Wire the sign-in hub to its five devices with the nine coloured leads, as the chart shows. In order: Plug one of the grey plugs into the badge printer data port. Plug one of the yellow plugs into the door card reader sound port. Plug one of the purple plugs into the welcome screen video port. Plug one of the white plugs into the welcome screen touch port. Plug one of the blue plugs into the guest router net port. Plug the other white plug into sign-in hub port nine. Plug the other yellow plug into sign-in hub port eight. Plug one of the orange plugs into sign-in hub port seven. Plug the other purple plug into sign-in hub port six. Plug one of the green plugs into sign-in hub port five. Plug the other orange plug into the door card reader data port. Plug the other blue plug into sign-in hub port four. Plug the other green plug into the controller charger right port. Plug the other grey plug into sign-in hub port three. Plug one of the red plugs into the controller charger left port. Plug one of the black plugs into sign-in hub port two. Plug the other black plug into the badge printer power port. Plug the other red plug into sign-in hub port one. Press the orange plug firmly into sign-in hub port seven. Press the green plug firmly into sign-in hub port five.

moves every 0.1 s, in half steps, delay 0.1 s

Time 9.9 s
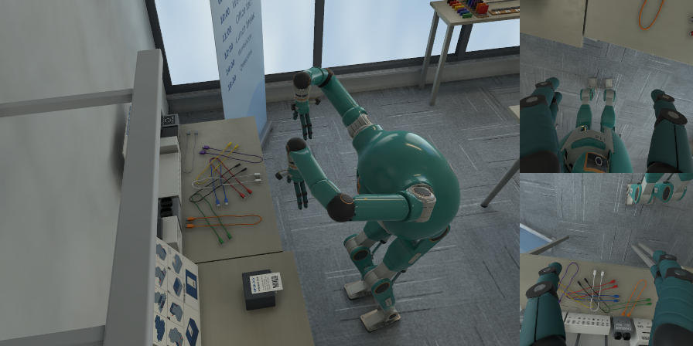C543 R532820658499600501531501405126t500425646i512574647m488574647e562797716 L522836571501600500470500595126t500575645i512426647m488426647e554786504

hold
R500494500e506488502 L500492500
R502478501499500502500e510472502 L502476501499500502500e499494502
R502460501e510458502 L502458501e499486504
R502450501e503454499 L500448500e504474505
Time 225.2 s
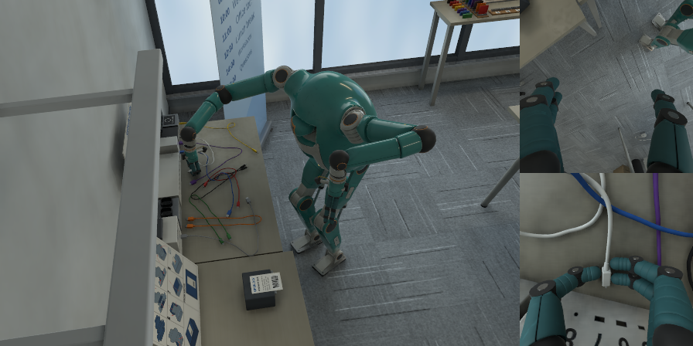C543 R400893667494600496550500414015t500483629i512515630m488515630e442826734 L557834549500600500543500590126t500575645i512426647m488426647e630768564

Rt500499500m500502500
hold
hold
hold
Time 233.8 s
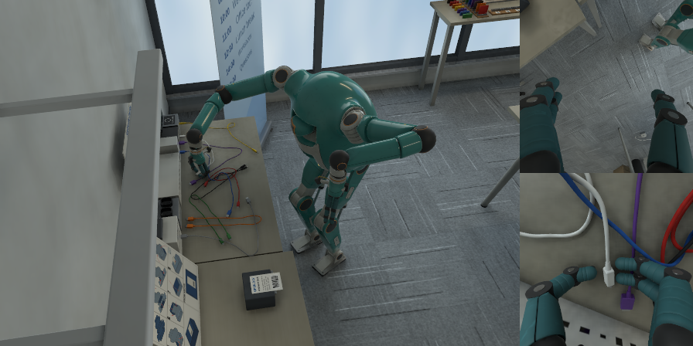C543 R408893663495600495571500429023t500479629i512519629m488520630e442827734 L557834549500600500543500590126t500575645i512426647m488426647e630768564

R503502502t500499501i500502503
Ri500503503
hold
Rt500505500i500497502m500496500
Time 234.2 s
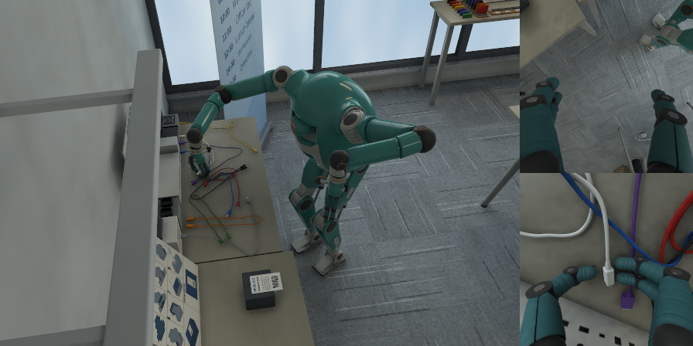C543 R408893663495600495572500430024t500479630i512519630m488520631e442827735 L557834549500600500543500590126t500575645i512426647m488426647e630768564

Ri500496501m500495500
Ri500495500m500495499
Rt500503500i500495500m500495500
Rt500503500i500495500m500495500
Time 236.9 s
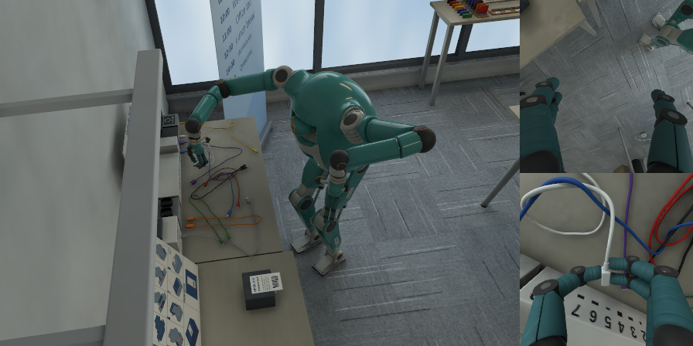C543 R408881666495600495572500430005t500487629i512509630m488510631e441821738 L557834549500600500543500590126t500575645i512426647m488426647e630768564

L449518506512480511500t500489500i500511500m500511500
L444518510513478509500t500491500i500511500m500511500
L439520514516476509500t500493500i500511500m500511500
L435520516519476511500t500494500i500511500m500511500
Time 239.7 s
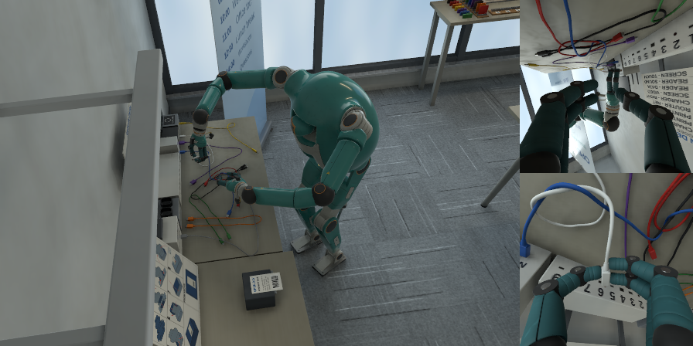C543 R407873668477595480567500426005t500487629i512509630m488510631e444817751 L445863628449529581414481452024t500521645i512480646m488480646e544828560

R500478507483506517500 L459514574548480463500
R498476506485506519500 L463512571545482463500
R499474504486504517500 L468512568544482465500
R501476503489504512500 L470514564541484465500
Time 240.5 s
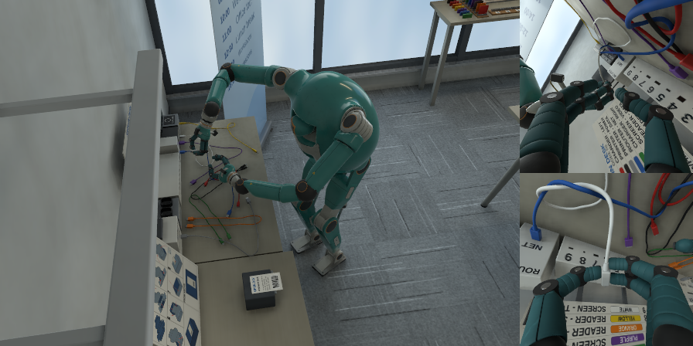C543 R406864669457584466562500422005t500487629i512509630m488510631e448812762 L430868658438508578441561447024t500521645i512480646m488480646e532844582

L486508544529492476500
L489506536524494480500
L492504521514496487500
hold
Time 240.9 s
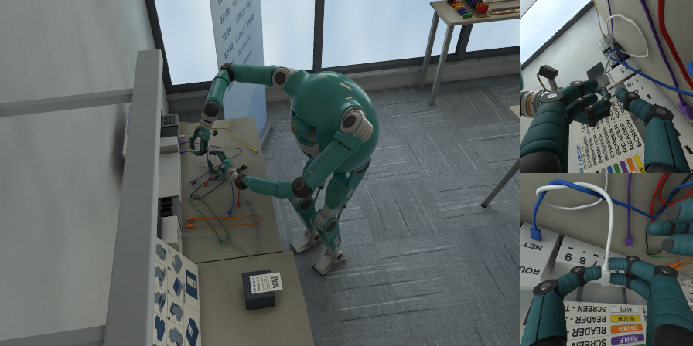C543 R406864669457584466562500422005t500487629i512509630m488510631e448812762 L427870667435503576457581460024t500521645i512480646m488480646e529848591

L500500500
hold
hold
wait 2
L499500504495502504500
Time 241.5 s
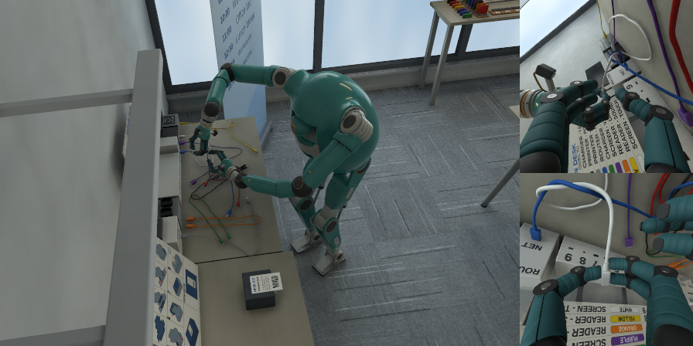C543 R406864669457584466562500422005t500487629i512509630m488510631e448812762 L426870668434503575459583461024t500521645i512480646m488480646e529848592

L499502509491502506500
L499504516489504509500
L496506519485504511500
L491502520487504508500
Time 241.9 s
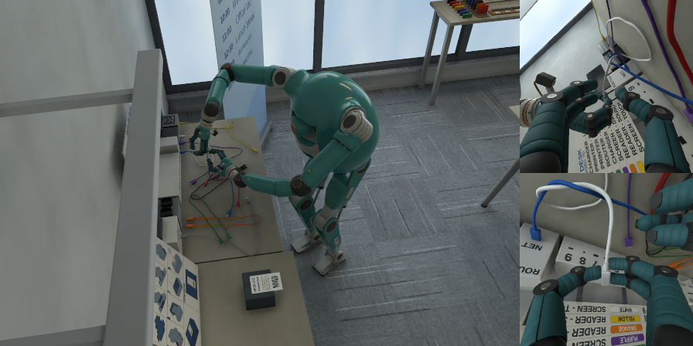C543 R406864669457584466562500422005t500487629i512509630m488510631e448812762 L426870671436504576454577457024t500521645i512480646m488480646e528848593

L485500519491502506500
L483500517494502505500
L485498519495502504500
L483498517493502503500
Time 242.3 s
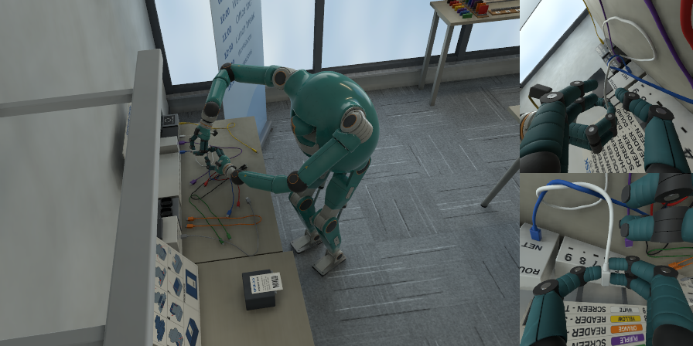C543 R406864669457584466562500422005t500487629i512509630m488510631e448812762 L423871675437506577449572453024t500521645i512480646m488480646e525846597

L483500517493502503500
L489500512
L498500503497500501500
hold
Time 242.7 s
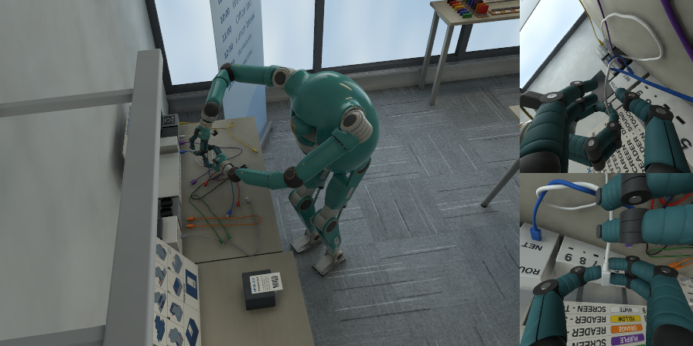C543 R406864669457584466562500422005t500487629i512509630m488510631e448812762 L420870678438508578447569451024t500521645i512480646m488480646e521844602

L500500500500500500500
hold
L500500500
hold
hold
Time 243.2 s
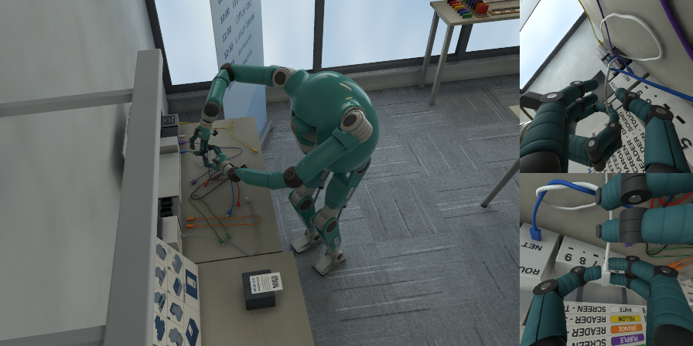C543 R406864669457584466562500422005t500487629i512509630m488510631e448812762 L420870678438508578447569451024t500521645i512480646m488480646e521844601

Lt500496500i500504500m500504500
hold
Lt500496500i500504500m500504500
Lt500496500i500505500m500505500
Lt500496500
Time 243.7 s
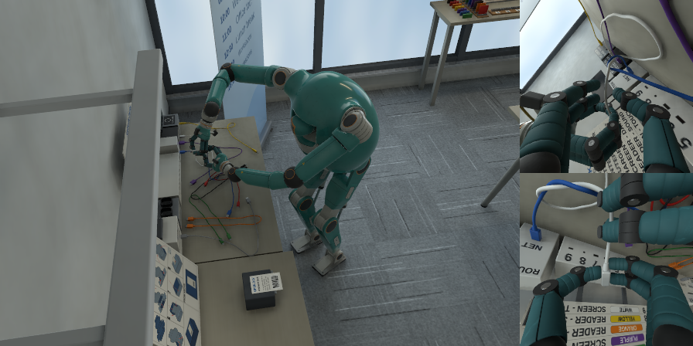C543 R406864669457584466562500422005t500487629i512509630m488510631e448812762 L420870678438508578447569451016t500517645i512484646m488484646e521844601

Lt500496500i500505500m500505500
Lt500496500i500505500m500505500
Lt500496500i500505500m500505500
Lt500496500i500505500m500505500
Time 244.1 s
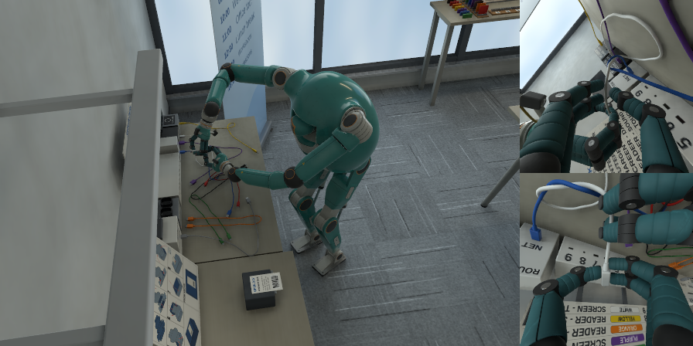C543 R406864669457584466562500422005t500487629i512509630m488510631e448812762 L420870678438508578447569451005t500512645i512490647m488490647e521844601

Lt500496500i500505500m500505500
Lt500495500i500505500m500505500
Lt500495500i500506500m500506500
Lt500494499i500507499m500507499
Lt500496498i500504498m500504498
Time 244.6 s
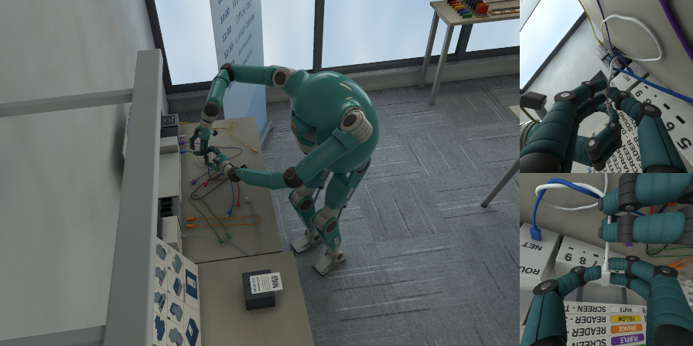C543 R406864669457584466562500422005t500487629i512509630m488510631e448812762 L420870678438508578447569451000t500510647i512493648m488493648e521844601

Lt500491496i500507497m500507497
Lt500488495i500509496m500510496
Lt500487495i500510496m500510496
hold
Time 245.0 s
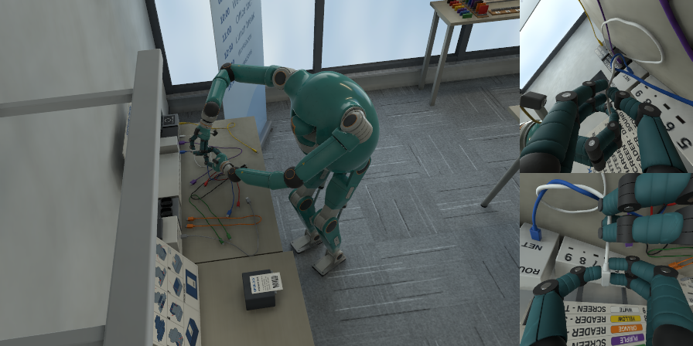C543 R406864669457584466562500422005t500487629i512509630m488510631e448812762 L420870678438508578447569451000t500509647i512494648m488494648e521844601

hold
hold
Ri500496498
Rt500502498i500499499m500498499
Rt500495501i500507500m500506500
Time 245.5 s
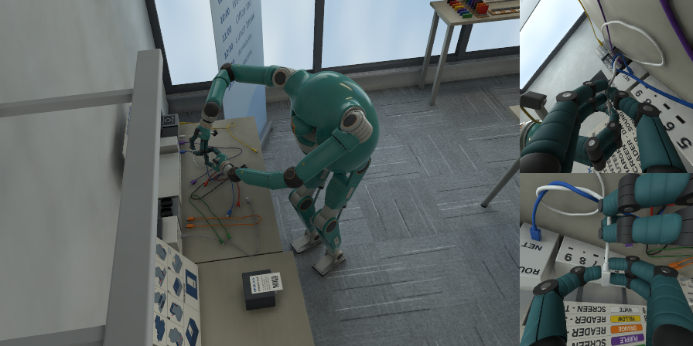C543 R406864669457584466562500422005t500487629i512509630m488510631e448812762 L420870678438508578447569451000t500508647i512495648m488495648e521844601

Rt500489501i500513500m500513500
Rt500488500i500514500m500513500
Rm500510500
hold
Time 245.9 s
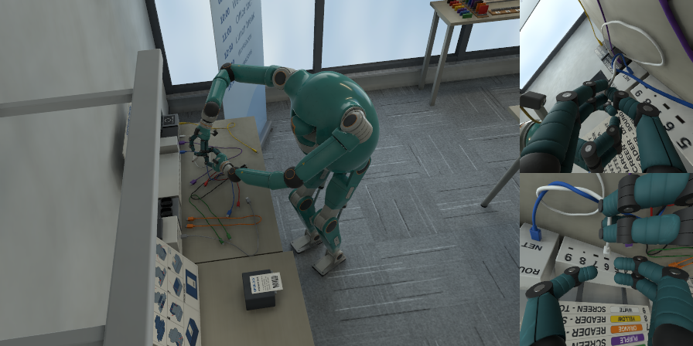C543 R406864669457584466562500422025t500478630i512520630m488520631e448812762 L420870678438508578447569451000t500508646i512495648m488496647e521844601

hold
hold
Lt500489495
hold
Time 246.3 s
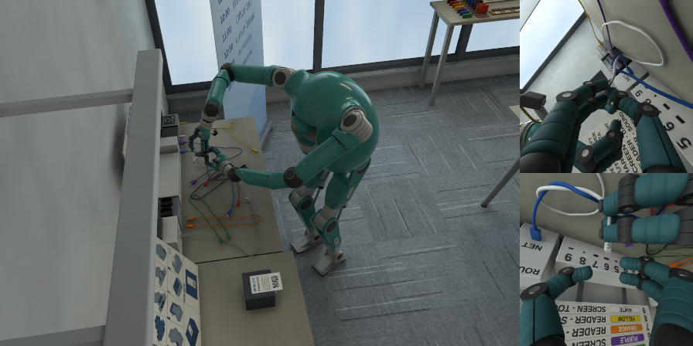C543 R406864669457584466562500422034t500474629i512525630m488525631e448812762 L420870678438508578447569451000t500508646i512495648m488496647e521844601

hold
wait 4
R502500501495502494500 L501498498499502502500
R501500503492504487500 L505498496499504502500
R501498503490504483500 L506498495499506502500
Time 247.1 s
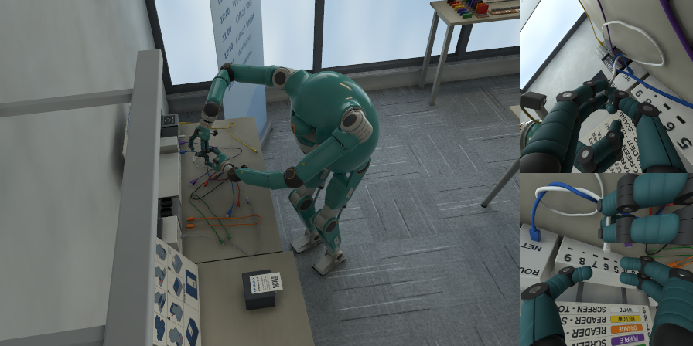C543 R407864669459584465562498422034t500474629i512525630m488525631e449812763 L421870678438508578447569451000t500508646i512495648m488496647e521844601

R502496504486504481500 L506498495499506502500
R504498505486504478500 L506498495498506503500
R505498503484504474500 L508498496498508503500
R504498505482504473500 L509498494498510503500
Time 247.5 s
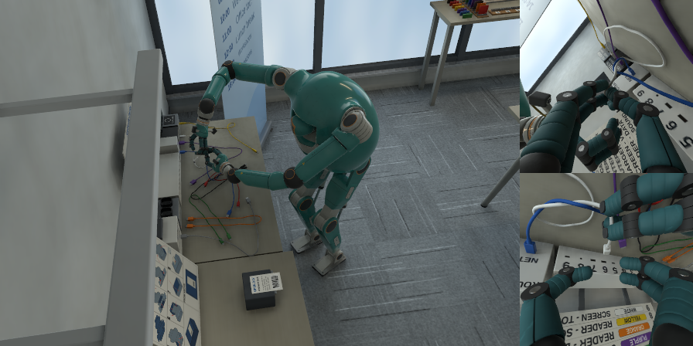C543 R407864670470586458558482421034t500474629i512525630m488525631e450811765 L422870677441508581444567452000t500508646i512495648m488496647e521843600

R504498505481504472500e508492513 L508498491498510503500
R505500503480506469500 L508500491498510503500
R506500502480506469500 L509498494498510503500
R507502500478506468500 L511500495498510503500
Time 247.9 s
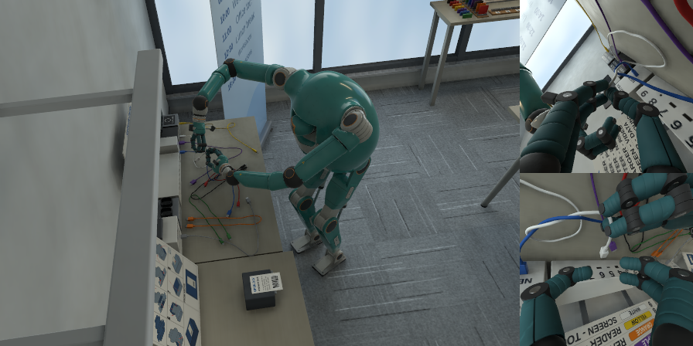C543 R408863671486584447549459423034t500474629i512525630m488525631e452810768 L424869675447508585438565456000t500508646i512495648m488496647e521841599

R507502500477506467500 L510498492497512505500
R509504501478506465500 L511498491497512505500
R510504500480506466500 L510498492498510503500
R511506498478506468500 L510498492498510503500
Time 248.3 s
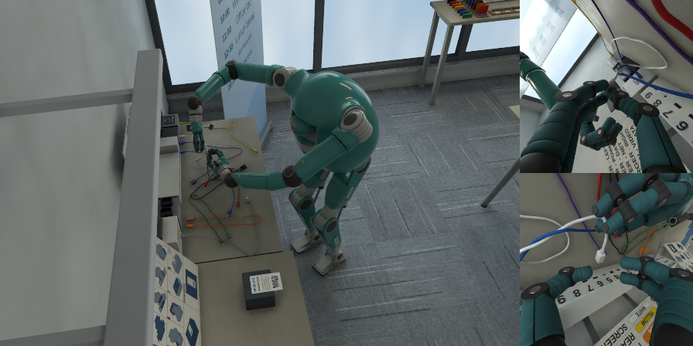C543 R410864671503575434532436430034t500474629i512525630m488525631e453815770 L427869674454508589433562460000t500508646i512495648m488496647e520840599

R509506497479506471500 L508498491497510505500
R508508498480504469500 L507498493497510505500
R508508498482504470500 L508498496499510504500
R508508498482506473500 L505498496
